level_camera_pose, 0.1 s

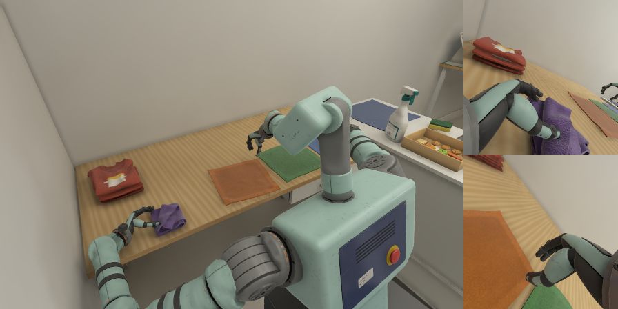R 74 641 1007, -4 100 4, -63 -6 78, 33, tips 13 16 105, 18 62 106, 4 62 105. L -303 700 686, 85 26 47, 49 0 -87, 66, tips 13 0 104, 18 -79 106, 3 -78 105. Base. Camera 1523, -2 55 84, 100 4 0
R519660502496600504437494578033t500500500i500500500m500500500 L424675421585526547549500413066t500500500i500500500m500500500 B500500500

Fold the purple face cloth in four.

R519660502496600504437494578034t500499500m500499500 L424675421585525547549500413066t500501500
